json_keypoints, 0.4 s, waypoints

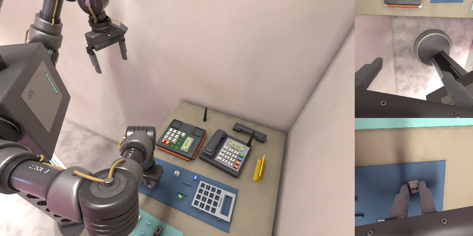R 446 -241 23, 0 0 -100, -90 44 0, 19. L 375 70 394, 0 0 -100, -76 -65 0, 110. Base. Camera 495 -614 754, 12 69 -71, 98 -19 -1
{"right": {"points": [445.8, -240.8, 142.6, 463.5, -249.7, 22.6, 428.3, -232.2, 22.5]}, "left": {"points": [375.4, 69.8, 514.5, 326.1, 27.7, 394.4, 424.6, 112.5, 394.6]}, "base": [0.0, 0.0, 0.000]}

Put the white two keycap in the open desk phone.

{"right": {"points": [445.2, -240.7, 145.4, 459.5, -247.8, 25.4, 431.6, -233.7, 25.3]}, "left": {"points": [375.7, 70.0, 514.4, 326.6, 27.5, 394.3, 424.3, 113.2, 394.4]}}
